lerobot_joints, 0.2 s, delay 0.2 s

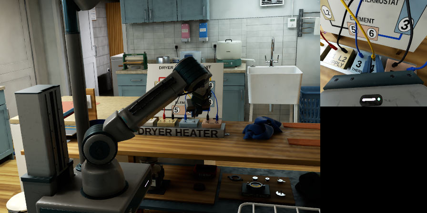R joints -21 54 61 93 -24 23 -36, 289 627 99, -24 68 -69, 94 34 1, 11. Torso joints 519. Base. Camera 518 -966 556, -24 94 -25, 97 23 -5
{"j1.pos": -21.2, "j2.pos": 54.0, "j3.pos": 61.2, "j4.pos": 92.6, "j5.pos": -24.0, "j6.pos": 22.6, "j7.pos": -36.1, "grip.pos": 10, "t1.pos": 519.0, "forward.pos": 0.0, "left.pos": 0.0, "turn_left.pos": 0.0}

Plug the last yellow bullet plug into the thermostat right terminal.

{"j1.pos": -21.3, "j2.pos": 54.6, "j3.pos": 60.8, "j4.pos": 92.6, "j5.pos": -24.2, "j6.pos": 22.0, "j7.pos": -36.4, "grip.pos": 5, "t1.pos": 519.0, "forward.pos": 0.0, "left.pos": 0.0, "turn_left.pos": 0.0}
